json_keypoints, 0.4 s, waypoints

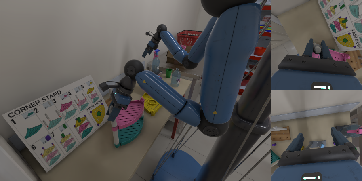R 582 -347 1125, 50 3 -86, 5 -100 0, 94. L 373 325 1068, 29 39 -88, 81 -59 0, 26. Base. Camera 55 606 1460, 47 -70 -54, -83 -56 0
{"right": {"points": [521.4, -350.1, 1228.9, 578.7, -289.9, 1125.2, 584.5, -403.8, 1125.1]}, "left": {"points": [338.3, 278.4, 1172.7, 391.3, 311.5, 1067.7, 353.9, 339.0, 1067.7]}, "base": [0.0, 0.0, 0.000]}

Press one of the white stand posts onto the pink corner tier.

{"right": {"points": [521.4, -350.0, 1228.7, 578.7, -289.9, 1125.0, 584.6, -403.7, 1124.9]}, "left": {"points": [338.3, 278.1, 1157.8, 387.2, 313.8, 1052.6, 357.7, 335.6, 1052.7]}, "base": [0.1, 0.0, 0.000]}
